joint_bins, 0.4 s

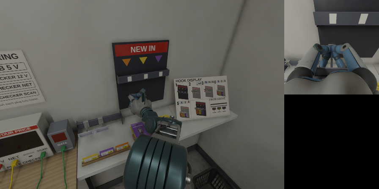R joints -61 81 -4 131 -48 -22 108, 631 218 241, 91 40 -7, 24 -67 -70, 0, tips 0 -8 158, 9 0 157, 0 10 158, -10 0 157. Torso joints 460. Base. Camera 30 164 608, 87 1 -50, 1 -100 0

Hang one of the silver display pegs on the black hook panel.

171 129 129 85 95 171 150 0 128 128 128 128 128 128 128 128 128 128 128 128 128 128 128 128
